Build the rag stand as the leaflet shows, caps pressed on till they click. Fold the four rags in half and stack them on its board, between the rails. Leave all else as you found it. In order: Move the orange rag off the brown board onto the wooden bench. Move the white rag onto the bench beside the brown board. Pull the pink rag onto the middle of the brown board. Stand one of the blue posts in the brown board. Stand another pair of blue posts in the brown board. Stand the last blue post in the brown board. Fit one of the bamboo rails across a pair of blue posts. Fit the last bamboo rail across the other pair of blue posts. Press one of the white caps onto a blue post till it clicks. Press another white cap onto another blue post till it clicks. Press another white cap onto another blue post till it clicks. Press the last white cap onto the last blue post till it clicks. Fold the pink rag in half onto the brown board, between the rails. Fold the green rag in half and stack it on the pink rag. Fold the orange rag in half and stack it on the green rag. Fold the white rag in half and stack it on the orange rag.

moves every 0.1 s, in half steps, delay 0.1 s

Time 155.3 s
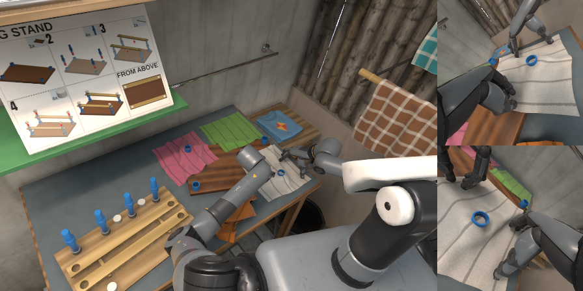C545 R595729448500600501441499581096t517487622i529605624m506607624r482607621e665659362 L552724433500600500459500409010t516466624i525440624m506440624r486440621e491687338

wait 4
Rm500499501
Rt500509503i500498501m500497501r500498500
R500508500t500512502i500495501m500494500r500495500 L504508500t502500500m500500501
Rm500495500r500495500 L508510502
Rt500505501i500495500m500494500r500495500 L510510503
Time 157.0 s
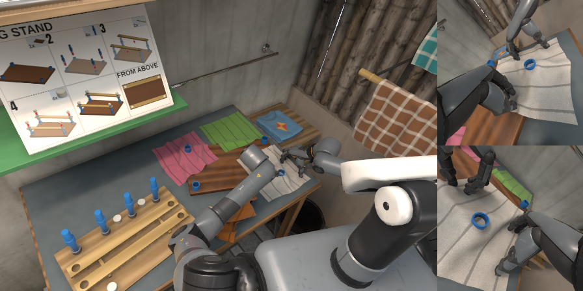C545 R594729448500600501441499581085t516493624i528590625m506598624r483591621e665659363 L556724433500600500459500409011t516468624i525440624m506440625r486440621e494686340

R504512498i500495500r500495500 L514508501
R504510498i499495500m500495500r500495500 L514508503
Ri499495500m500495500r500495500 L514508503
Ri499495500m500495500r500495500 L516508501t504496499
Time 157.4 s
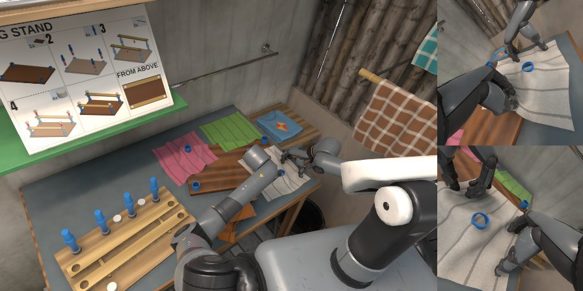C545 R594729448500600501441499581082t516493623i527586625m506597624r484585621e665659362 L558724433500600500459500409011t517467624i525440624m506439625r486440621e495686340

Ri499495500m500495500r500495500 L516508501
Rm500495500r500495500
Ri500495500m500495500r500495500 Li500500501
Rm500495500r500495500
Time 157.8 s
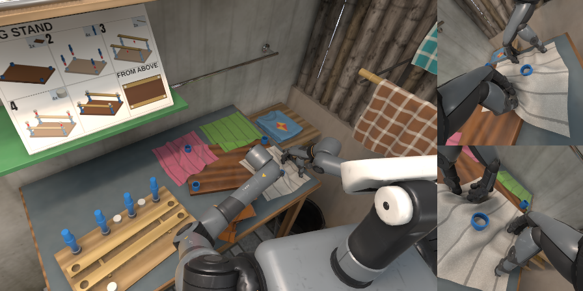C545 R594729449500600501441499581079t516493623i527584625m506592624r485579621e665659362 L560724434500600500459500409010t518466623i525440624m506439624r486440621e496686341

Ri500495500m500495500r500495500 L504510500t502497500
Rm500495500r500495500 Lm500500501
Rm500495500r500495500 Lt500498500
Ri500500499m500495500r500495500 Li500498500
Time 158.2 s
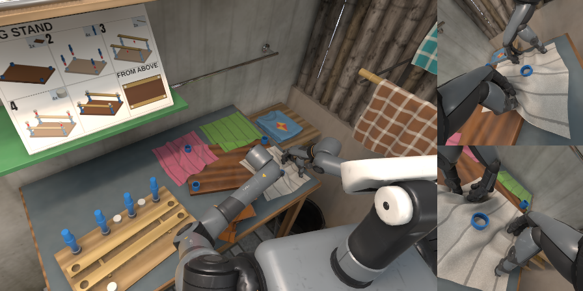C545 R594729449500600501441499581076t516493624i527583625m506588624r485573621e665659362 L560724434500600500459500409009t519465624i525441625m506439625r486440621e496686341

Ri500501500m500495500r500495500 L502510500t500499499
Rr500495500
Rm500495500r500495500 Lt499499500
Rt501505501i500497500m500499500r499512500 Lt499499500m500499500
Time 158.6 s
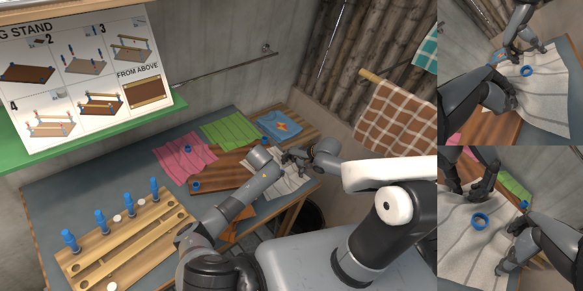C545 R594729449500600501441499581075t516493624i527583625m506586624r486566621e665659362 L560724434500600500459500409009t518465623i525440624m506440625r486440621e496686341

Rt501517503i499491500m500496500
Rt501530502i499484498m500492499 Lt499500500
Rt501533502i499483498m500491499
Rt502531499i499486497m500492499r500499500 Lm500501500
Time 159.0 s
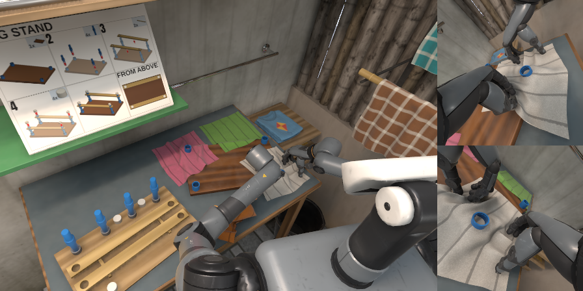C545 R595729448500600501441499581064t516499625i526576624m506582624r485577621e665659362 L561724434500600500459500409009t517465623i525440625m506440625r486440621e496686341

R498510506t502528497i499492498m500494499r500496500 L498510502t500501500m500501500
R496508506t502525496m500495499r500495500
Rt502520495i500496499m500495499r500495500 L498512502t500502500
R498506504t503525491i499484497m500484498r501491500 Li500499501
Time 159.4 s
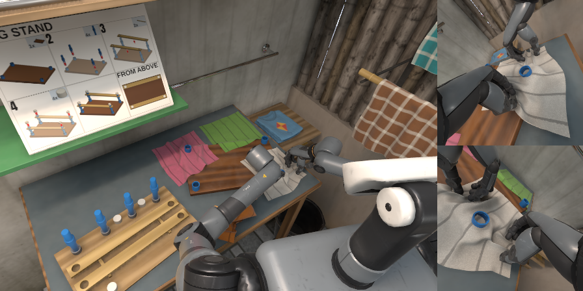C545 R595729448501600500442501581030t516520625i525562621m506573623r485575621e665658362 L561724434501600500459500409009t517465623i525440624m506440625r486440621e496686341

Rt502520493m500485499r501487500
Ri499487498m500487499r501485500 Lm500499500
Rt501511496i499488497m500492499r501487500
R502502500t502513495i499486496m500492499r501490500 L496512500
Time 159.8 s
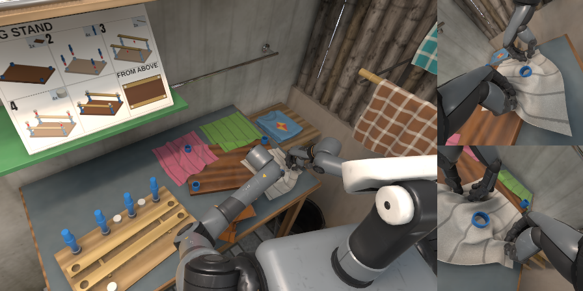C545 R594729448500600500441500581002t518537620i524553622m506558622r486561621e665659362 L561724434501600500459501409009t517466623i525441625m506441624r486440621e496686340

Rt502515494i499486495m500492499r501492500
Rt502517493i499484494m500492498r501494500
Rt503519493i499483494m500491498 Li500497500
Rt503521492i499483493m500491497 Lt501501501
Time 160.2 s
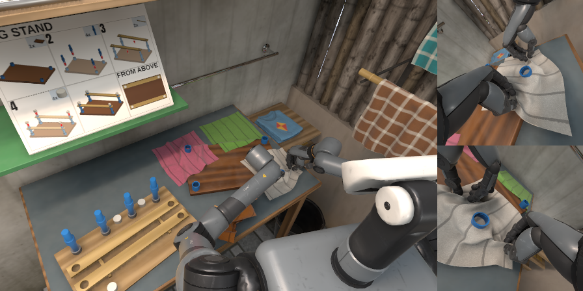C545 R594729448500600501441499581000t517535621i524550623m506553623r487550622e665658362 L561724434501600500459501409009t517466623i525441625m506440624r486440621e496686340

Rt503522492i499482493m500491497
Rt503524491i499482492m500490496 Lt501502501
Rt503525490
Rt504527490m500490496 Lt500503501i500499501
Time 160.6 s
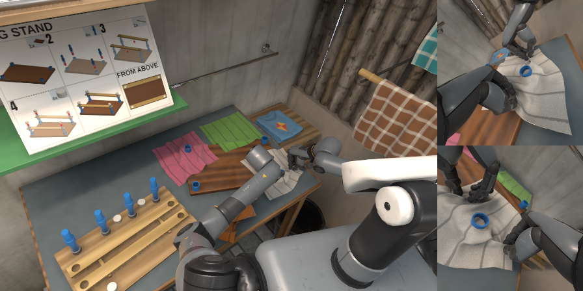C545 R594729448500600501441499581000t516533622i523547624m506550624r487548621e665658362 L561724434501600500459500409009t517465623i525439624m506440624r486440621e496686340

hold
Rt504528489m500490495 L498516500
Rm500489495 L498522500t500504500
L498528500
L496532500
Rt504528489m500489494 L496534500t501503501
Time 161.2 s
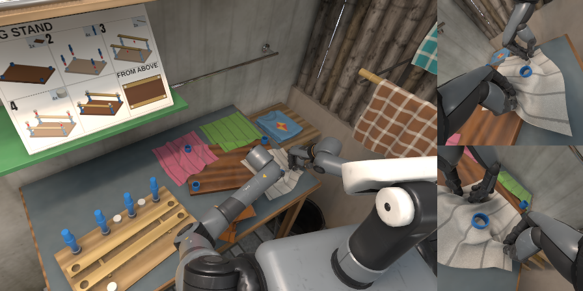C545 R594728448500600501441499581000t516533623i523547624m506549625r487548621e665658362 L561724434501600501459501409010t517467623i525441625m506440624r486440621e497686341

L496536500t501504501
L496538500t501498500i500501500m500501500r500505500
Rt504529488 Lt501494499i500504499r501506500
Lt501490497i500506498m500502499
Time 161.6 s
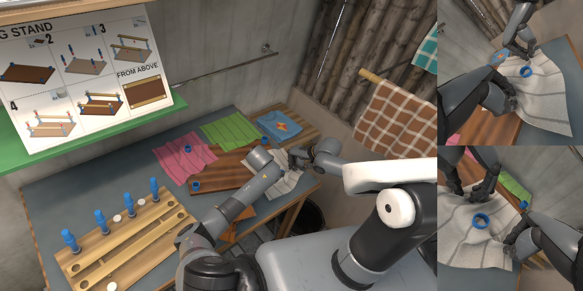C545 R594728448500600501441499581000t516533623i523547624m506549625r487548621e665658362 L561724434501600501459501409010t517467623i525441624m506440624r486441621e497686341

hold
Lt501491498
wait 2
Lt501492498i500505499
R502506506 L496538500t501494499i500504499
R502502506 Lt501495499m500500501
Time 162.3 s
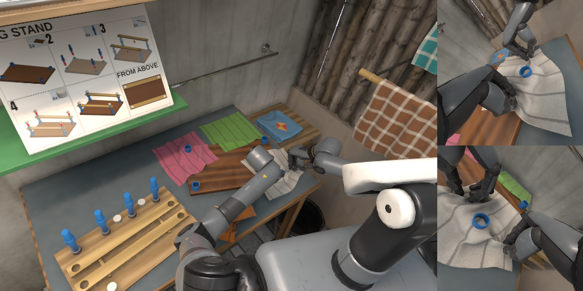C545 R594728448500600501441499581000t516533623i524547624m506549626r487548621e665658362 L561724434501600501459501409008t516466623i525442624m506442623r487446621e497686341

R502498504498498500500 Li500503499r500501500
R500488502498494500500 Lt501496499
R498478504498490500500 Lt501497500i500502500m500499500
R496474504498488500500 Lt501498500i500501500
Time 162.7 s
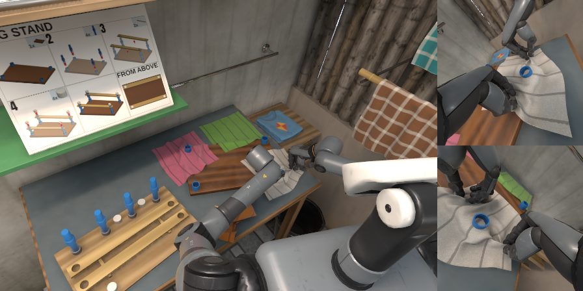C545 R594727447500600501440500580000t516533623i523547624m506549625r487548621e665657362 L561724434501600501459501409008t516467623i524442624m506442624r487446621e497686341

R494474502498486500500
R490474499498484500500 Lt501499500
R490476497498482500500
R488476497498480500500
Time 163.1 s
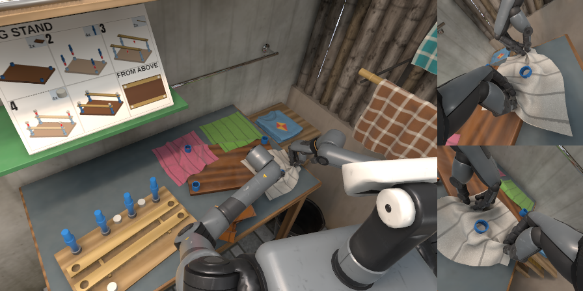C545 R593720447500600500432500573000t516533623i523547624m506549626r487548621e666652364 L561724434501600501459501409008t516467623i524442624m506442624r487447621e497686341

R488476495498480500500
R488478495498480500500 Lt501498500
R486478495498480500500 Lt501497500i500501500
R486480495498480500500
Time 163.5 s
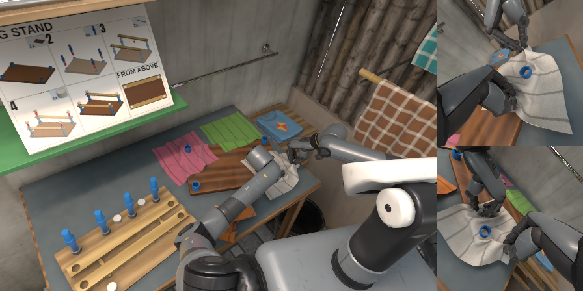C545 R590714444501600500422501562000t516534623i523547624m506549626r487548621e667649365 L561724434501600501459501409009t516467623i524442624m506442624r487447621e497686341

R488482497500482502500
R492488500498486502500 Lt501498500
R496494502498490500500 Lt501499500
R498498504
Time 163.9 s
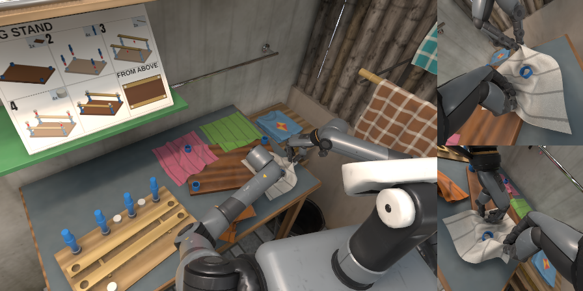C545 R588709442500600500414500551000t516534623i523547624m506549626r487548621e666647366 L561724434501600501459501409008t516467623i524442624m506442624r487447621e497686341

hold
Lt501500500
Li500501500
hold
Lt501498500
Lt501496499i500501499
R500506508
R499508510 Lt501495499i500502499
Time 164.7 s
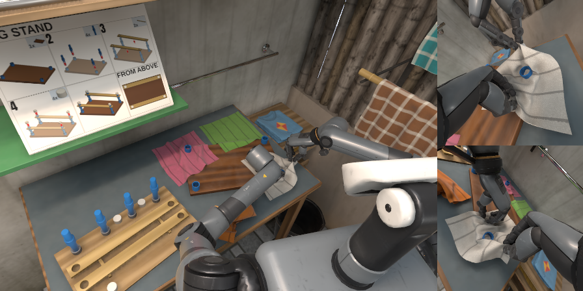C545 R588709442500600499413501550000t516534623i523547624m506549626r487548621e666646366 L561724434501600501459501409009t516467623i524443624m506442624r487447621e497686341

Lt501493499i500504499m500501500
Lt502489497i499506498m500503499
R502506506 Lt502487497i499507498
Lt502489497i499506498
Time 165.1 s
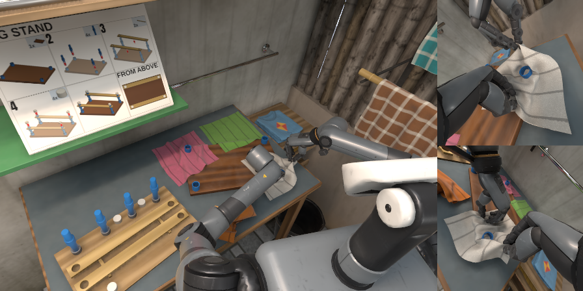C545 R588709443500600499413501550000t516534623i523547624m506549626r487548621e666647366 L561724434501600501459501409008t516467623i524442624m506442624r487447621e497686341

Lt502490498i500506499
Lt502494499i500502500m500499501
Lt501497500i500499501
Lt501498500i500498501m500498501
R500504506 Lt501499501r500501500
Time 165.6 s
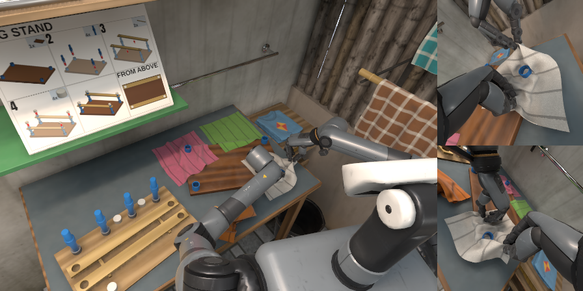C545 R588709443500600499413501550000t516534623i523547624m506549626r487548621e666647366 L561724433501600500459500409003t516464622i524447623m506444623r487447621e497686341

R498500506 Li500497501
R496496504 Lt501500501
R496496504
R498498504
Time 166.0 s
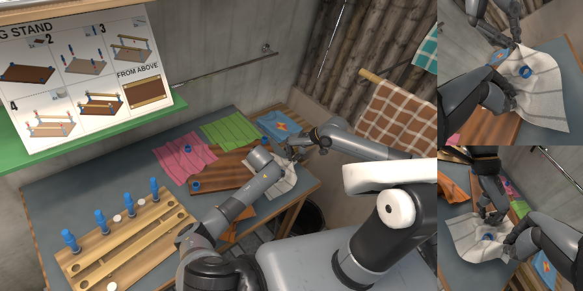C545 R587708442500600499413501550000t516534623i523547624m506549626r487548621e666646366 L561724433501600500459500409004t516465623i524446624m506443624r487447621e497686341

hold
R500504506
Lt501501501
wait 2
R500502506 Lr500501500
R498498504 Lt501500500
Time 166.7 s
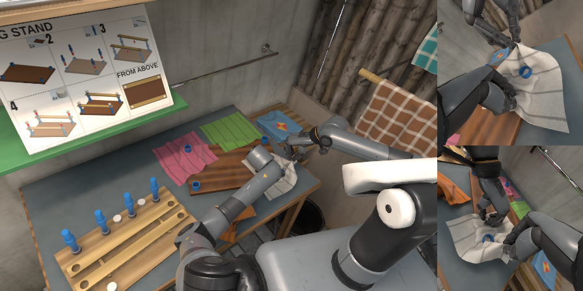C545 R587707442500600499413501550000t516534623i523547624m506549626r487548621e666646366 L561724434501600500459500409005t516465623i524445624m506442624r487447621e497686341

R496494504
R496496504
R498500504
hold
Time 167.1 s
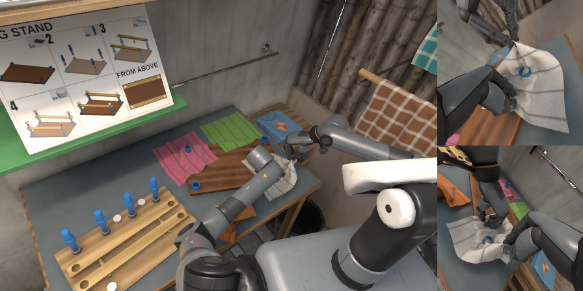C545 R586705441500600499413501550000t516534623i523547624m506549626r487548621e666645366 L561724434501600500459500409005t516465623i524445624m506442624r487448621e497686341

hold
hold
R498500504
R496496504
R496496504
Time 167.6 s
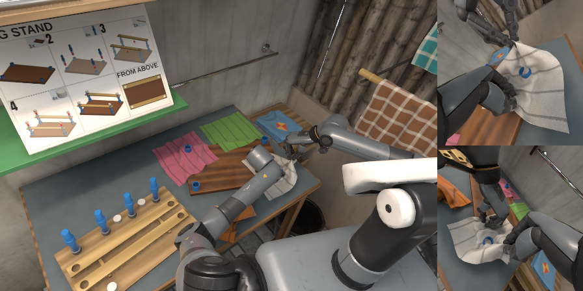C545 R585705441500600499413501550000t516534623i523547624m506549626r487548621e667645366 L561724434501600500459500409005t516465623i524445624m506442624r487448621e497686341

R498496504
hold
R500502506
hold
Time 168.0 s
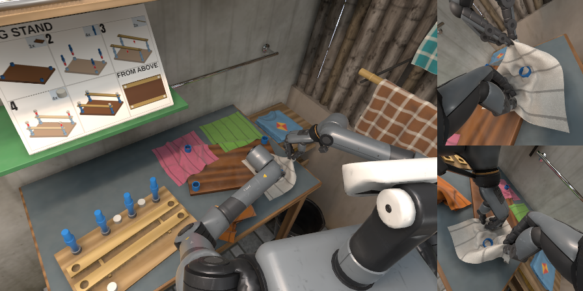C545 R585703440500600499413501550000t516534623i523547624m506549626r487548621e667645366 L561724434501600500459500409005t516465623i524445624m506442624r487448621e497686341

hold
R500504506
R498502504
R498498504
R498496504
R496494504
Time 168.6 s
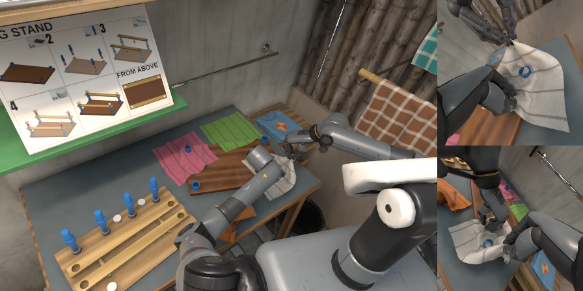C545 R585703440500600499413501550000t516534623i523547624m506549626r487548621e667644366 L561724434501600500459500409005t516466623i524445624m506442624r487448621e497686341

R496496504
hold
R500500506
hold
hold
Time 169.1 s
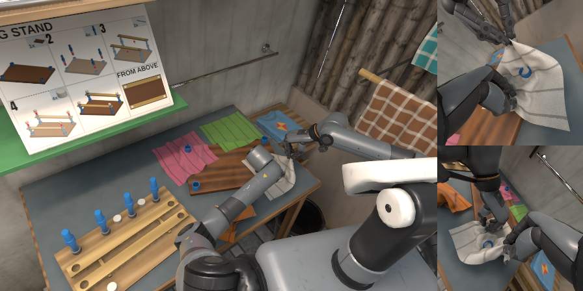C545 R584702439500600499413501550000t516534623i524548624m506549626r487548621e667644366 L561724434501600500459500409005t516466623i524445624m506442624r487448621e497686341

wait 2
R500498506
R500494504
R500492504
R500492506
R500494506
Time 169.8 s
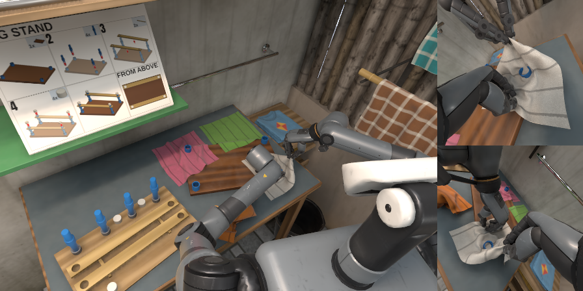C545 R584701439500600499413501550000t516534623i524548624m506549625r487548621e667643366 L561724434501600500459500409005t516466623i524445624m506442624r487448621e497686341

hold
hold
hold
hold
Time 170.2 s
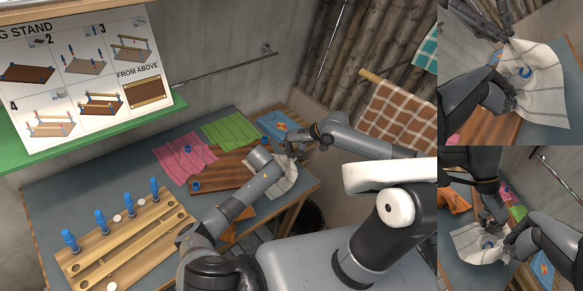C545 R584700439500600499413501550000t516534623i524548624m506549625r487548621e667643366 L561724434501600500459500409005t516466623i524445624m506442624r487448621e497686341

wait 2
R500494506
R500490504
R500488504
R500486504
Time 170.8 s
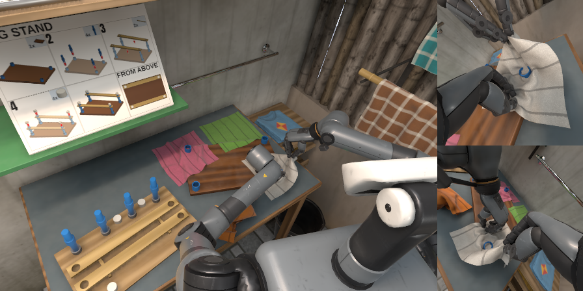C545 R584700439500600499413501550000t517534623i524548624m506549625r487548621e667643366 L561724434501600500459500409005t516466623i524445624m506442624r487448621e497686341

hold
hold
Rt504525489
hold
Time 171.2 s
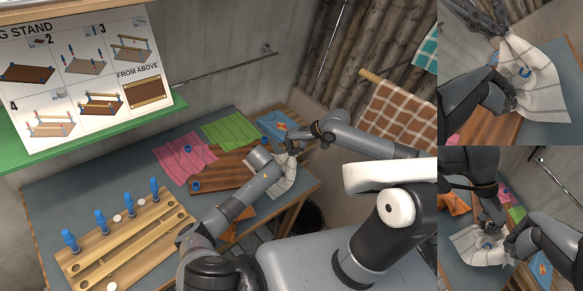C545 R584697439500600500413500550000t516537622i523545623m506548625r487548621e668642366 L561724434501600500459500409005t516466623i524445624m506442624r487448621e497686341

hold
hold
hold
hold
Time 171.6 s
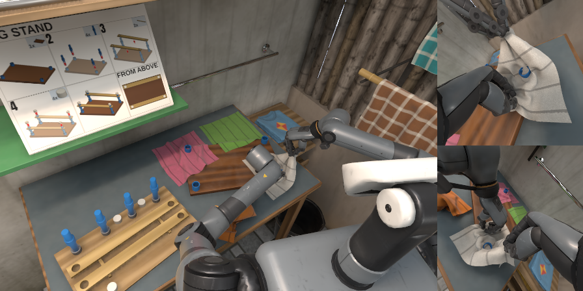C545 R584697439500600499413501550000t516538622i523545623m506548625r487548621e668642366 L561724434501600500459500409005t516466623i524445624m506442624r487448621e497686341

R500500506
R500496506
R500492504
R500492504
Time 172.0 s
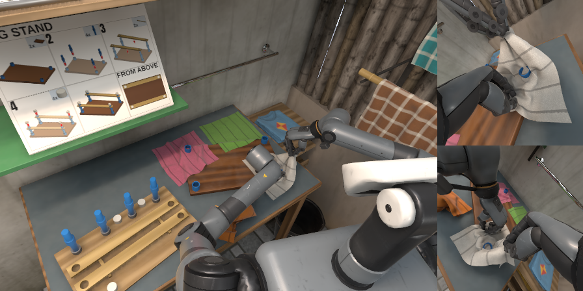C545 R584697438500600499413501550000t516538622i523545623m506549625r487548621e668642366 L561724434501600500459500409005t516466623i524445624m506442624r487448621e497686341

R500494506
hold
hold
hold
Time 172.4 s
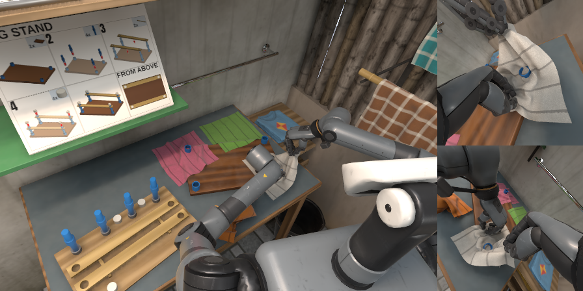C545 R583696438500600499413501550000t515538622i523545623m506549626r487548621e668642366 L561724434501600500459500409005t516466623i524445624m506442624r487448621e497686341

hold
hold
hold
R500496506
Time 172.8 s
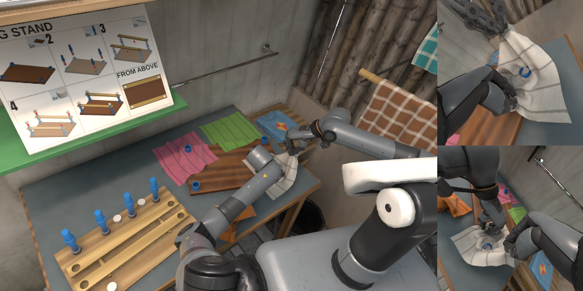C545 R583696438500600499413501550000t515538622i523545623m506549626r487548621e668642366 L561724434501600500459500409005t516466623i524445624m506442624r487448621e497686341

R500492504
R500488504
R500488506e502486500
R500490506
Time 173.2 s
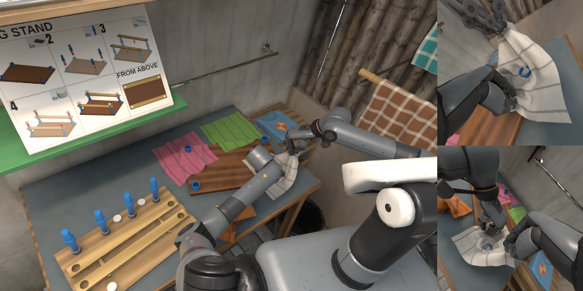C545 R583695438500600499413501550000t515539622i523545623m506550627r487548621e668641366 L561724434501600500459500409005t516466623i524445624m506442624r487448621e497686341

hold
hold
hold
hold
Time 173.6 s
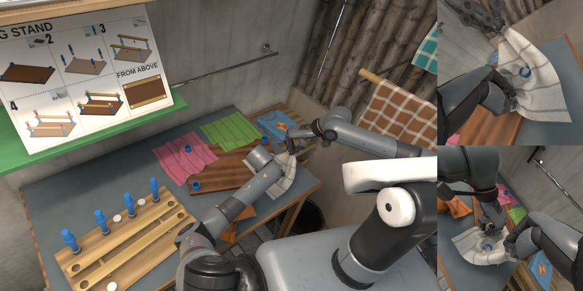C545 R583694438500600499413501550000t515539622i523545623m506550627r487548621e668640366 L561724434501600500459500409005t516466623i524445624m506442624r487448621e497686341

hold
hold
hold
hold
